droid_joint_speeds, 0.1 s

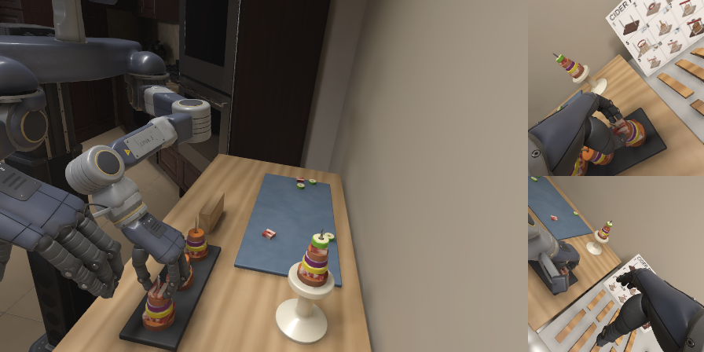R joints 76 81 -42 83 90 -102 -24, 443 -434 273, -1 1 -100, 88 48 0, 96, tips 15 -12 123, 21 106 124, 4 106 125, -13 107 122, -28 104 102. L joints -37 90 -94 49 56 -91 97, 447 -255 96, 0 0 -100, -99 -17 0, 24, tips 15 -26 125, 24 -65 126, 6 -65 126, -10 -43 56, -22 -42 51. Torso joints 584. Base. Camera 717 -625 542, -24 88 -42, 94 32 12

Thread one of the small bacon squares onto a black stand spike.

[0.00, 0.00, 0.00, 0.00, 0.00, 0.00, 0.00, 0.00, 0.000, 0.000, 0.000, 0.000, 0.000, 0.000, 0.000, 0.000, 0.000, 0.000, 0.000, 0.000, 0.000, 0.000, 0.000, -0.03, -0.03, 0.00, -0.06, -0.01, 0.03, -0.02, 0.91, 0.000, 0.039, 0.010, -0.004, -0.023, 0.000, -0.004, -0.021, 0.001, 0.000, 0.000, 0.000, 0.000, 0.000, 0.000, 0.000, 0.000, 0.000, 0.00]
